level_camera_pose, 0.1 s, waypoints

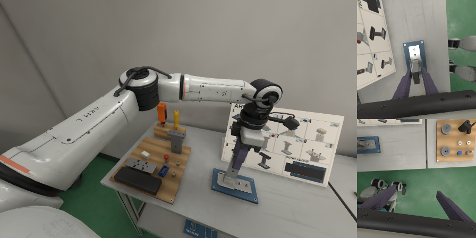R 461 227 -37, 0 100 0, 87 0 -49, 128. L 211 362 288, 0 100 0, -31 0 -95, 32. Base. Head 30 32. Camera 498, 0 53 85, 100 0 0
R615557241500600500587500451128 L553591322500600500469500405032 B500500500 E500500

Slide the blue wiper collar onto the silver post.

L553589322500600500469500405032 E499500
